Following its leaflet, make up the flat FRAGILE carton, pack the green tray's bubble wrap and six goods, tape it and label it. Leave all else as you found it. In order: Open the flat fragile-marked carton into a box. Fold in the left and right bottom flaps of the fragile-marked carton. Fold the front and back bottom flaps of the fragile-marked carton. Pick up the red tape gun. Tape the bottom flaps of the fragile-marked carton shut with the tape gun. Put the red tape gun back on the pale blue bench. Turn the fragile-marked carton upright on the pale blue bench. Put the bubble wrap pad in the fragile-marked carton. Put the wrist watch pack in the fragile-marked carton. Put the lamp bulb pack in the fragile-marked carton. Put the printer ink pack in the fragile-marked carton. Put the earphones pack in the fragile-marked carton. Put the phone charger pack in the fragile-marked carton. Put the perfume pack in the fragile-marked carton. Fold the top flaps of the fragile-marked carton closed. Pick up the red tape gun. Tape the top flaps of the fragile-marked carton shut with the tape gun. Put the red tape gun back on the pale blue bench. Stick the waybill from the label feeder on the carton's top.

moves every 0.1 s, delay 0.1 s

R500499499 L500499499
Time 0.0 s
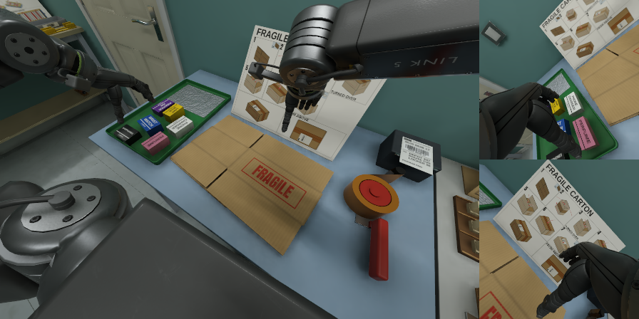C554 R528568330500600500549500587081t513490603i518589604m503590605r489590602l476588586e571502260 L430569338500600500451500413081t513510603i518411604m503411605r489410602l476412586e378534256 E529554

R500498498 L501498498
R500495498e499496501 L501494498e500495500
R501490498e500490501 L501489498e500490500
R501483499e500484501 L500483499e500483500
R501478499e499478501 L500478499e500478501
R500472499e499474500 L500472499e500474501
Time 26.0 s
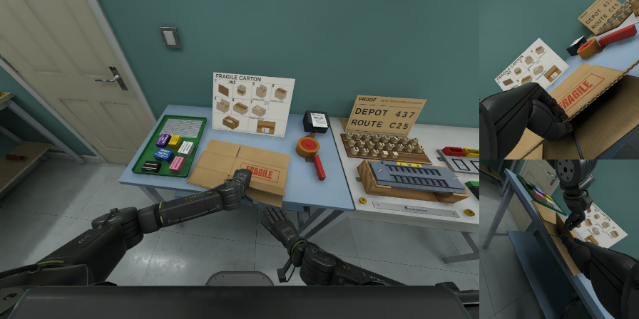C552 R527657286493598517465481592025t547587562i522620581m504629586r485622582l466603571e603605227 L505653336512596526469528409002t514480604i517467602m504464603r489461602l477460592e421611278 E500552

R431528531502512501500e417549512 Lt500473491m501509496
R438522547502510501500e423537528
R446516561501508501500e430526541
R453511570501507500500e436517549
R463510566500505500500
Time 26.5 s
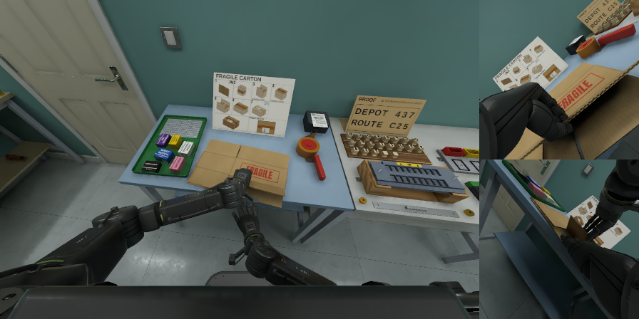C552 R499670299496598522483478596025t547587562i522620581m504629586r485622582l466603571e572625231 L505653336512596524469526409003t514481604i517467602m504464603r489461602l477460592e421610278 E500552

R475512552500504500500
R486516534
R495520519501501501500 L500502499
R499518510
R501512504
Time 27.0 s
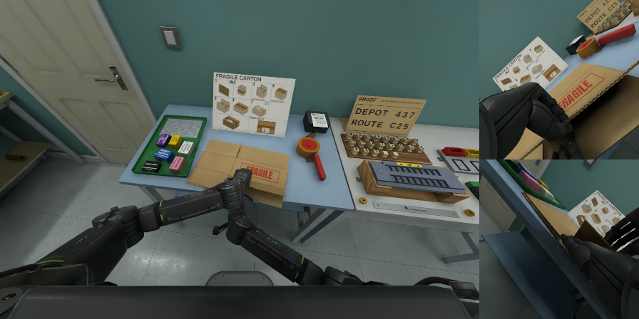C552 R489676318497598522488478597025t547587562i522620581m504629586r485622582l466603571e556627244 L505653336512596523469526409003t514481604i517467602m504464603r489461602l477460592e421610278 E500552

Lt499473491m501509495
Rm500497503r500499500
Rm500497504r500499501
Ri501499502r500498502
Rm500496505r500499502
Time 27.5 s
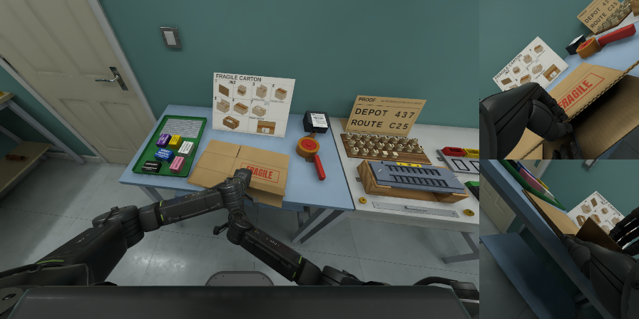C552 R488679320497597524488475596026t547587562i522621580m504631583r485623580l466603571e555628245 L505653337512596524469526409003t514481604i517467602m504464603r489461602l477460592e421610278 E500552

R501503501497500500500r500498502 L499496500497500500500
R501503502496500500500r500498503 L498485501496500499500
R501503503495501500500i500497503m500495506r500497503 L497475502497500498500e492489510
R500503502495503499500m500494507 L494468502499500497500t499475491i498512492m501511493
R499504501495504499500i500498503r500497503 L492465503501500496500
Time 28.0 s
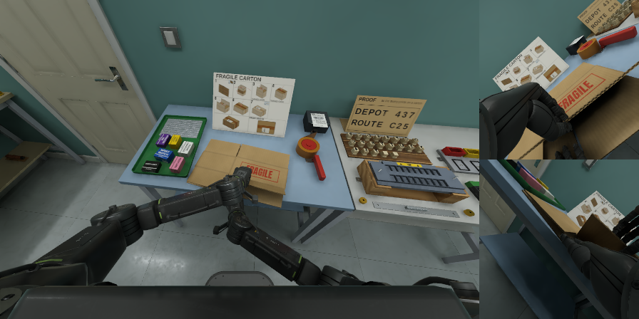C552 R488679320497597524488475596027t547587562i523622580m504631583r485623580l466603571e554628245 L504651337512597522469525408002t514480604i517467602m504464604r489461602l477460592e420609279 E500552

R498505501496505499500i499497503m499494507r500497503 L491465504503500494500
R499505501496506500500i499497503m499493508 L487463505504501493500
R500505500496507500500i499498502r499497504 L483459505505501493500
R503505499496508500500i499497503m499492508 L477455506506502493500t498478493i498513492e470482499
R505505497496509500500i499497504m498492508 L472453506506502493500e465478498
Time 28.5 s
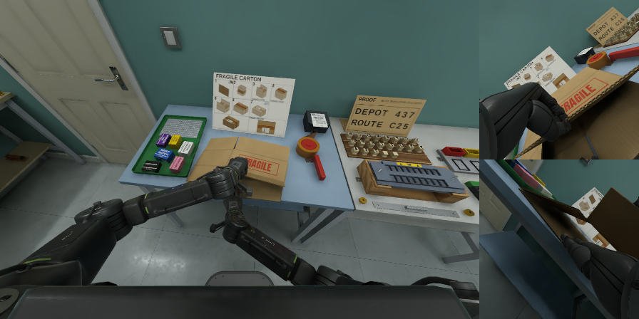C552 R487678320498597524494476597026t547587562i523621580m505631583r486623580l466603571e551628245 L501636339520594527470532410000t514478603i517467602m504464603r489461602l477460592e413605280 E500552

R509505496496510500500i498497504m497491509 L467453507505502492500e461474495
R514505494496510500500m496492509 L462456508505502492500e458472491
R520505493496511500500i497496504m495492509r498495505 L458460510505503493500
R525505491496511500500i496497504 L453468512503503493500
R528505490497512500500i496496505m494491510 L449478514501503494500
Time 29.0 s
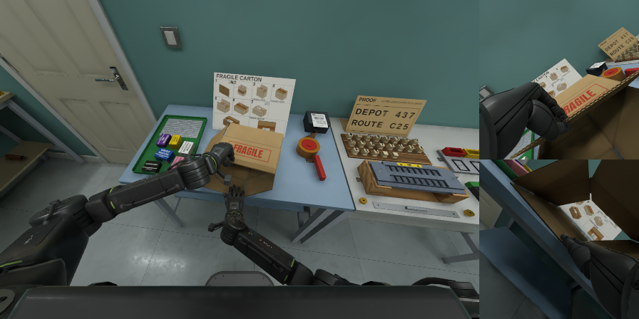C552 R490678319501597523504477597026t547587562i524621580m508631583r486623581l467604571e550628242 L488618342530589534472543414000t514479604i517468602m504465603r489461602l477460592e399596278 E500552

R530505490497512500500m493490510l499499501 L447490517500503495500
R529505491497512501500i497497504m493489511r497495505 L446503518t498476491i498511493m501509494
R527506492497512501500i497497504m493489511r498497503l497498502e509501491 L447516518
R523506494497510501500i498496504m493489511r499500500l496498502 L449528518
R518506496m493489511r500501500l495498502 L453537518t498472491i499508495m501509496
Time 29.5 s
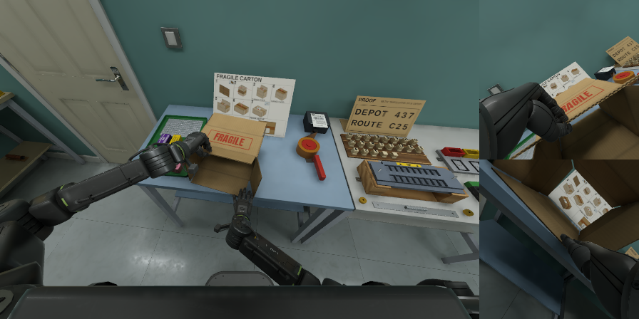C552 R499678317505597523515477596026t547587562i522621581m505630584r484619584l471604571e553629239 L468613348537586536472547416003t514482604i516469601m504465601r489461602l477460592e385585270 E500552

R513505498 L466534513498501500500t502468490i499505497m500504501
Ri499496504m496491508r499500500l497500500 L486524505499501499500i499506497r501504498
R507505500i500495504l500501499 L510509496500501499500
Rm496492508r498500499 L530496487501501499500
Ri502495505m495492508 L544490481502501499500e511516505
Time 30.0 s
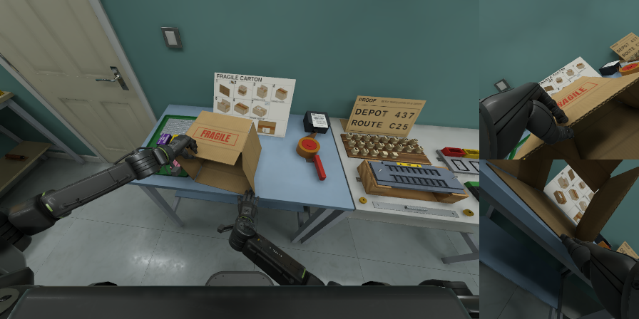C552 R503678315506597523520476595025t547587562i519621581m503628587r486620584l466603572e556628237 L456619352537585538471550418009t512488604i516470600m506463602r489459603l477460592e381584264 E500552

Ri502495505m495492508r497501497 L551489477503502499500
Ri502494506r496501497 L554492475504502499500t502468490i498510494m499508498
Ri502495506r496502496 L555495474504503499500t501471491i498512492m498509496
Ri503494507m495493507r495502495 L546498477503502500500t501474491i498514491m500513493
Ri504493507m495493506 L531500484m502513492r500501499
